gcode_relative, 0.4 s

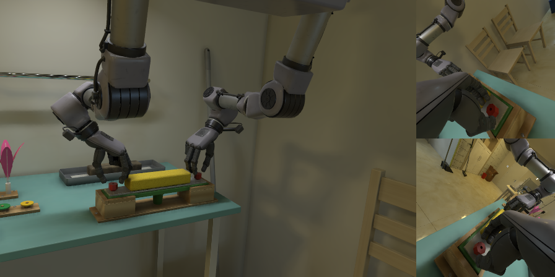R 418 -145 104, 4 8 -100, -28 96 6, 32, tips 15 23 124, 23 70 125, 5 69 125, -12 41 62, -27 38 57. L 417 139 105, 3 -8 -100, 37 93 -6, 32, tips 15 -23 124, 23 -71 126, 5 -69 125, -12 -42 62, -27 -38 57. Base. Camera -503 423 431, 82 -53 -20, -53 -85 7

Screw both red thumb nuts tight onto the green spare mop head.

T1 G91 G1 X0.5 Y-0.7 Z-2.6 A-0.3 B-0.2 C48.5 S31.9
T1 M100 (ring) 0.2 -0.9 1.9
T2 G91 G1 X-0.2 Y-1.1 Z-2.1 A0.1 B0.3 C47.4 S32.2
T2 M100 (ring) 0.2 1.4 2.0
T2 M100 (little) 0.1 0.4 1.5
